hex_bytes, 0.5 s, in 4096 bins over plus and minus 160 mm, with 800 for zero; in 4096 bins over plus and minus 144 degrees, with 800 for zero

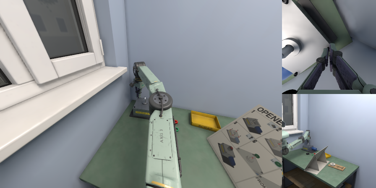R -17 427 692, -3 99 10, -63 -10 77, 2. Base. Camera 535, 0 51 86, 100 0 0

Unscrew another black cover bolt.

7F78097AA8018017FBC88800800800
